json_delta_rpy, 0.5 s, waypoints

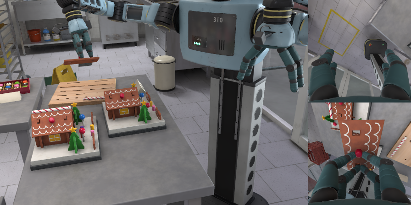R 401 -367 260, 7 40 -91, -41 -82 -39, 10, tips 19 -14 130, 19 11 131, -19 7 131, -19 -4 131. L 358 327 301, 0 0 -100, 0 -100 0, 112, tips 19 66 131, 19 -66 131, -19 -66 131, -19 66 131. Base. Camera 1050 604 563, -66 -63 -41, -68 73 -4

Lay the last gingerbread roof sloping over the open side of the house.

{"right": {"position": {"x": -88.9, "y": 71.9, "z": -77.3}, "rotation": {"roll": 12.5, "pitch": -3.9, "yaw": -4.1}, "grip": 0.00, "thumb": {"thumb_x": 0.0, "thumb_y": 11.1, "thumb_z": -4.2}, "index": {"index_x": 0.0, "index_y": -17.3, "index_z": -8.4}, "middle": {"middle_x": 0.0, "middle_y": -18.8, "middle_z": -9.9}, "ring": {"ring_x": 0.0, "ring_y": 18.2, "ring_z": -10.3}}, "left": {"position": {"x": 0.1, "y": 0.1, "z": -0.1}, "rotation": {"roll": 0.0, "pitch": -0.1, "yaw": 0.0}}, "base": {"forward": -0.1, "left": 0.0, "turn_left": 0.0}}
